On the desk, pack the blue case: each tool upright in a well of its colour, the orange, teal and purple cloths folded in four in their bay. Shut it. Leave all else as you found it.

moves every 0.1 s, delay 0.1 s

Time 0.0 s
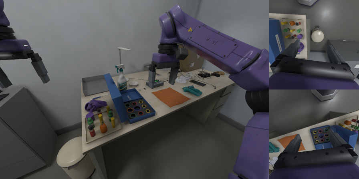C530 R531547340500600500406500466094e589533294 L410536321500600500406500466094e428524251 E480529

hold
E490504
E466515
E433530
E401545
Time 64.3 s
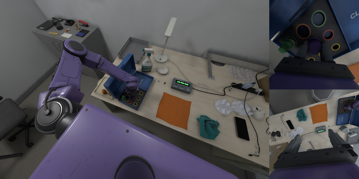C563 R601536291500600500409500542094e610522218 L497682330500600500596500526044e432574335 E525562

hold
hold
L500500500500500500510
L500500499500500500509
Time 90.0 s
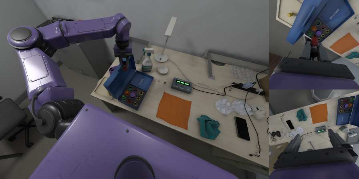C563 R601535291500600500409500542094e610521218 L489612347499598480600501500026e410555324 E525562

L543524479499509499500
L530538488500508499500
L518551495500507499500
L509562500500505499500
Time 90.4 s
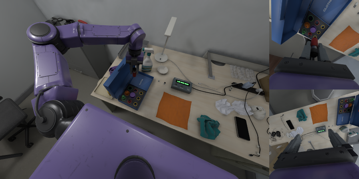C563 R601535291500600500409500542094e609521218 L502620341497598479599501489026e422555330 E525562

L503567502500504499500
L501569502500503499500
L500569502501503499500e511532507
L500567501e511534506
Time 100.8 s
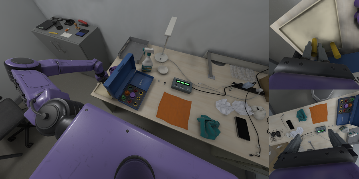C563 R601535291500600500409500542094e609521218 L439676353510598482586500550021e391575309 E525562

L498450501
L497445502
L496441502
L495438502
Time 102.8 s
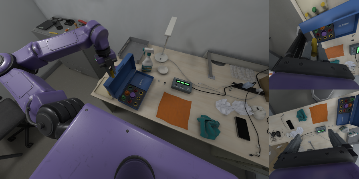C563 R601535291500600500409500542094e610521218 L470611332509598483587501550021e388567306 E525562

L557503464e533477532
L557503464e538479533
L556505465
L553508467
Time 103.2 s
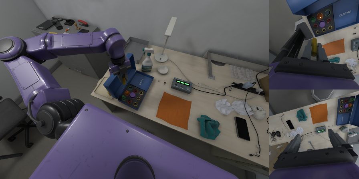C563 R601535291500600500409500542094e610521218 L488612320509598483587501550021e399559316 E525562

L544518472
L533530478
L520544485
L510555491
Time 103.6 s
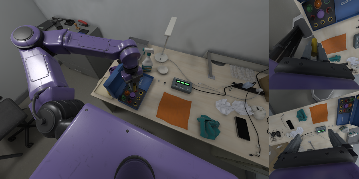C563 R601535291500600500409500542094e609521218 L502618312509598482586501550021e412555326 E525562

L503562495
L500565497
L500566498
L500565499
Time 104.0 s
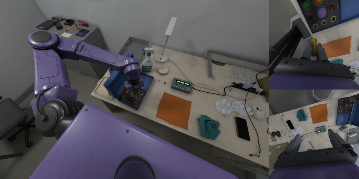C563 R601535291500600500409500542094e610521218 L504638310510598482586500550021e417561329 E525562

L500563499
L499560500
L499554500
L499548500
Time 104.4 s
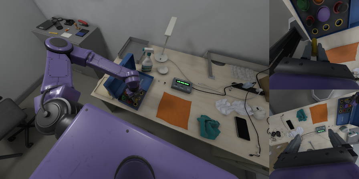C563 R601535291500600500409500542094e609521218 L503658310510598482587500550021e422569332 E525562

L500539500
L499531500
L500520500
L500512500
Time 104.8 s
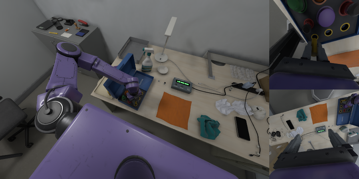C563 R601535291500600500409500542094e609521218 L503671310510598482586500550021e425576334 E525562

hold
hold
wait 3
L500501500
L500504500
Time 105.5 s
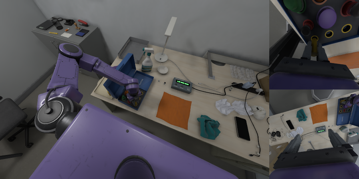C563 R601535291500600500409500542094e610521218 L503673310510598482586500550021e426577334 E525562

L500508500
L500512500
L500515500
L500515500
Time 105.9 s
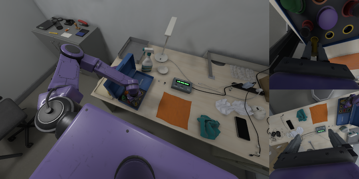C563 R601535291500600500409500542094e610521218 L504676310510598482587500550021e427578334 E525562

L500513500
L500509500
hold
L500502500
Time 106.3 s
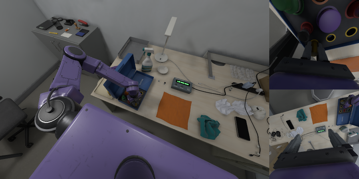C563 R601535291500600500409500542094e610521218 L503680310510598482586500550021e428581334 E525562

hold
hold
L500500500500500500510
L500500500500500500508
hold
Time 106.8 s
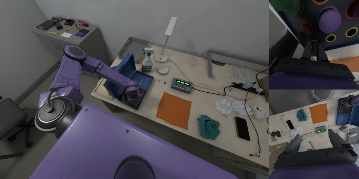C563 R601535291500600500409500542094e610521218 L503680310510598482586500550032e429581334 E525562

hold
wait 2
L500498500
L500495500
L500487500
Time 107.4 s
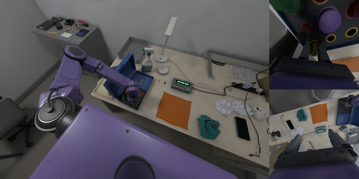C563 R601535291500600500409500542094e610521218 L503680310510598482586500550029e429581334 E525562

L500478500
L500466500
L500456500
L500448500
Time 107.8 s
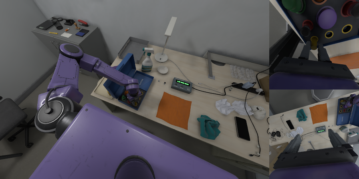C563 R601535291500600500409500542094e609521218 L503672310511598482586500550029e427578334 E525562

L500443499
L500438500
L499435500
L498433500499499500500e480477489
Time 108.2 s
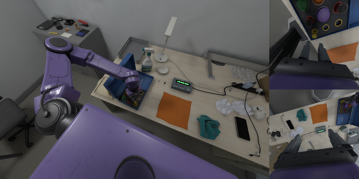C563 R601535291500600500409500542094e610521218 L504654310511598482586499550029e422569332 E525562

L495433500498497500500
L489434501497494499500
L483436503496492497500
L475444507495490496500
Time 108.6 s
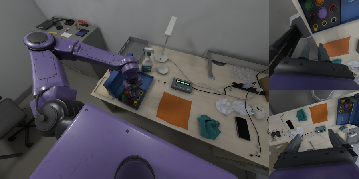C563 R601534291500600500410500543094e609521218 L501631311512597481584500554029e414561328 E525562

L467454511494489496500
L458469517494489496500
L450483522494489496503
L444494526494490495500
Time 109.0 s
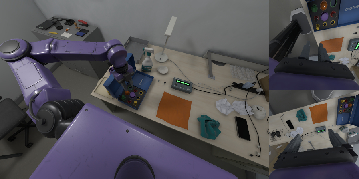C563 R601534291500600500409500543094e609521218 L491617315520596478577499564030e399562317 E525562

L441499529494490495500
L439502530495490495500
L439503530495490496500e474528451
L439503530495491496500e481521457
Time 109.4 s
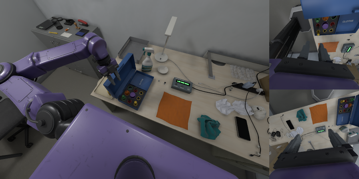C563 R601534291500600500409500542094e609521218 L472616324528593475569498572032e384573300 E525562

L439503531495491496503
L438503531496490496500
L439504530496490496500
L444509527496491497500
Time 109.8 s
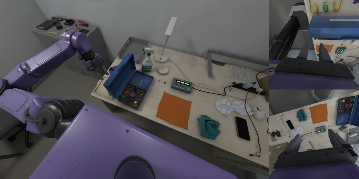C563 R601535291500600500409500542094e609521218 L453617334536589473561499579035e379580287 E525562

L452515522496492497500
L470528514497493498500
L486541505498493499500
L502553496499494500500
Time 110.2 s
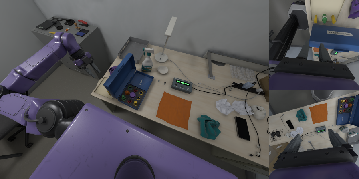C563 R601535291500600500409500542094e610521218 L439622341542587473554500584035e377582281 E525562

L511560491500495500500
L517563488500496500500
L518564487501496500500
L517563488501496500500
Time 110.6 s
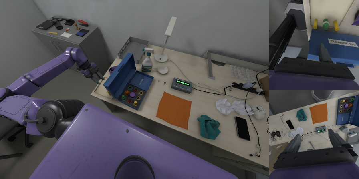C563 R601535291500600500409500542094e609521218 L442642338544586475550500587035e377584279 E525562

L515561489
L512557492
L508553495500499500500
L505548497
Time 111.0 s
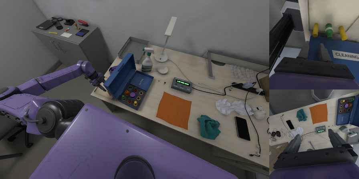C563 R601535291500600500409500542094e609521218 L447661335544586476547500588035e378585282 E525562

L502543499
L501536500e508489526
L499529500e507487523
L499519500
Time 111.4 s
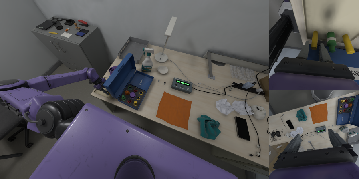C563 R601535291500600500409500542094e609521218 L449675334545586476547500588035e380583290 E525562

L499511500
hold
hold
hold
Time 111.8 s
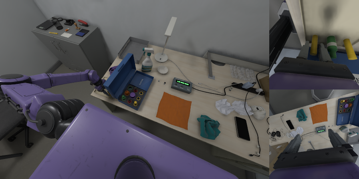C563 R601535291500600500409500542094e610521218 L448679334544586476547500588035e382581295 E525562

hold
L500500500500500500496
hold
L500500500500500500496
hold
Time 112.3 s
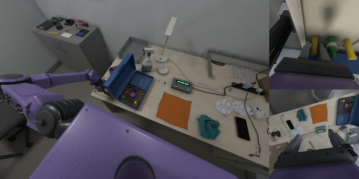C563 R601535291500600500409500542094e610521218 L448679334544586476547500588027e382581295 E525562

L500500500500500500496
hold
L500500500500500500496
hold
L500500500500500500496
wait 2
L500499500
L500496500
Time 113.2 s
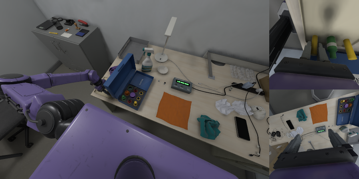C563 R601535291500600500409500542094e610521218 L448679334545586476547500588024e382581295 E525562

L500488500
L499478500
L498466500
L496457502
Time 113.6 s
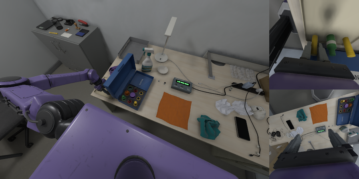C563 R601535291500600500409500542094e610521218 L448676334545586476547500588024e381583292 E525562

L492451504
L487447507
L481445510
L476443513
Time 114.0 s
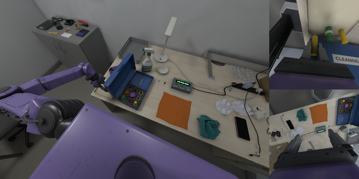C563 R601535291500600500409500542094e610521218 L446661335545587477546500589024e378586282 E525562

L473442515
L474441516500501500500
L481441514500504500500
L490440512500508500500
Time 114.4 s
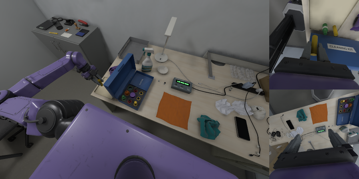C563 R601535291500600500409500542094e610521218 L438643340544587477546500589024e377585278 E525562

L503439509499513500500
L515440506499516500500
L525445502499519500500
L533452498500520500500
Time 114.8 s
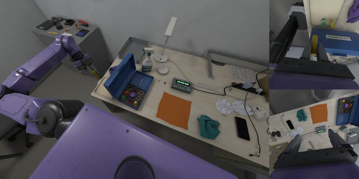C563 R601535291500600500409500542094e610521218 L437624343541587472556500583024e378582283 E525562

L541465491500522500500
L549479485500522500500
L555491479500523500500
L558498476499523499500
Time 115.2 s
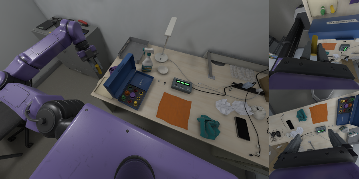C563 R601535291500600500409500542094e610521218 L449611341533587463574500567024e381576295 E525562

L560501475500523499500
L561502475500523499500
L561502475500523499500
L561503475500523499500e542482544
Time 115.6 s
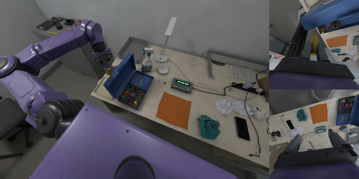C563 R601535291500600500409500542094e610521218 L468610334522587456589500545024e389569307 E525562

L561503474500522499500
L561503475500522499500
L560504475499522499500
L558506477499522499500
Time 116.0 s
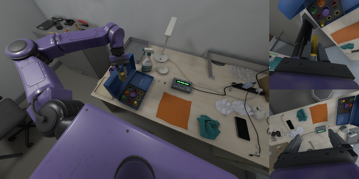C563 R601535291500600500409500542094e610521218 L487611325510587452598501521024e404563321 E525562

L551515482500521499500
L541526488500519499500
L528541496500517499500
L517553502500515499500
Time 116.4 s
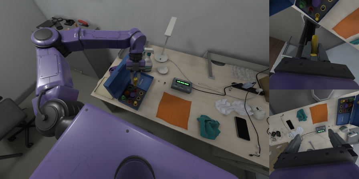C563 R601535291500600500409500542094e609521218 L504615319498587450600501497024e423560332 E525562

L509561507500514499500
L504565508501512499500
L502567507501509500500
L502567505501506500500
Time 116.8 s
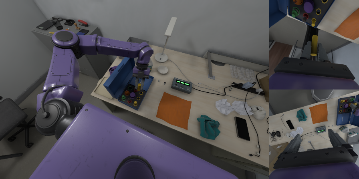C563 R601535291500600500409500542094e610521218 L509633320490586450598500480024e434565335 E525562

L501565503
L500562501
L499556500
L499550500
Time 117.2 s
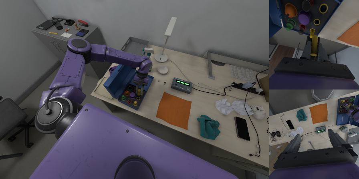C563 R601535291500600500409500542094e610521218 L509654321487586451597500475024e440574337 E525562

L500541500
L500532500
L500522500
L499513500
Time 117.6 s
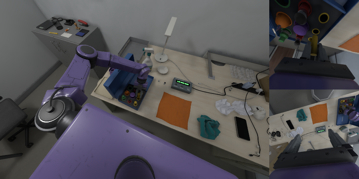C563 R601535291500600500409500542094e610521218 L509669321487586451597500475024e443582336 E525562

hold
hold
hold
hold
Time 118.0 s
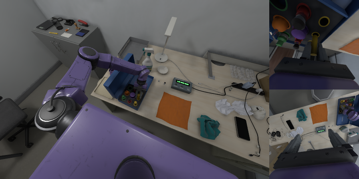C563 R601535291500600500409500542094e610521218 L509672321487587452597500475024e444583336 E525562

hold
L500501500
L500504500
L501508500
L501512500
L501515499
L500515500
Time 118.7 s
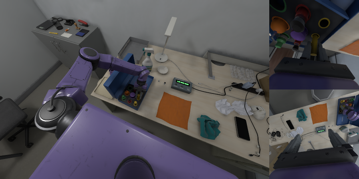C563 R601535291500600500409500542094e610521218 L509674321487587452597500475024e445585336 E525562

L500513500
L500509500
L500505500
hold
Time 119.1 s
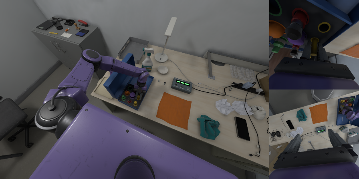C563 R601535291500600500409500542094e610521218 L509679321487587451597500475024e446587336 E525562

hold
hold
L500500500500501500510
L500500500500501500507
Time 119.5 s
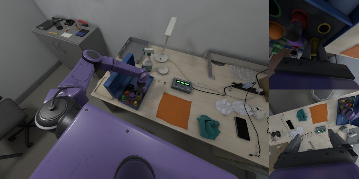C563 R601535291500600500409500542094e610521218 L509679321487587452597500475024e446587336 E525562

hold
hold
hold
hold
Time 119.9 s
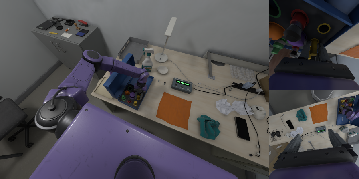C563 R601535291500600500409500542094e610521218 L509679321487587452597500474031e446587336 E525562

L500498500
L500496500
L500488500
L500479500
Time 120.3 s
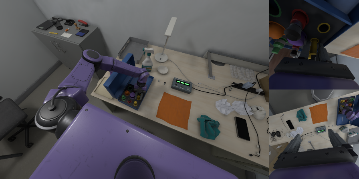C563 R601535291500600500409500542094e610521218 L509679321487587452597500474031e446587336 E525562

L500466500
L500457499
L500449500
L500444500e486475501
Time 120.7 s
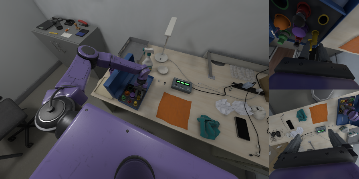C563 R601535291500600500409500542094e610521218 L509668321487587452597500474031e444582336 E525562

L500439500
L500436500499499500500
L499435500499498500500
L498437501499496500500
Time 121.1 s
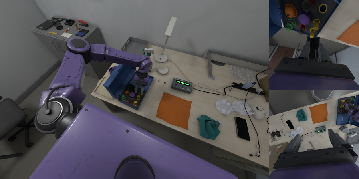C563 R601535291500600500409500542094e610521218 L509648322488587452597500475031e439573336 E525562

L495441503500492500500
L493446506500487500500
L490451509499482500500
L487456513499479500500
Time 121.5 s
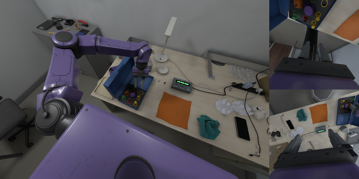C563 R601535291500600500409500542094e609521218 L508629323493587451599500485031e432565335 E525562

L481464516499478501500
L474472521500477501500
L464483526500477500500
L455492530500477500503
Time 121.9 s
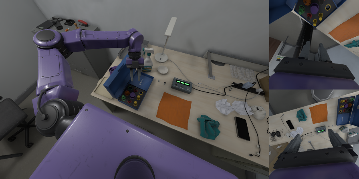C563 R601535291500600500409500542094e610521218 L502617329505587451599500510031e421561331 E525562

L449498533499478500500
L446501535499478500500
L445502536500478500500
L445503537500478501500
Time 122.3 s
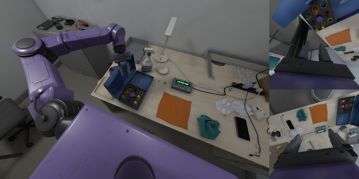C563 R601535291500600500409500542094e610521218 L486616339518586453594499535034e406563323 E525562

L445503537500478501500
L445503537500478501500
L445503537500478501500
L446504536500478501500
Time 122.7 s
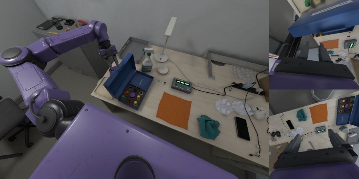C563 R601535291500600500409500542094e610521218 L468617352529586459582500558034e395567314 E525562

L451509533500479501500
L459516528500481500500
L475530519500484500500
L490543510501486500500
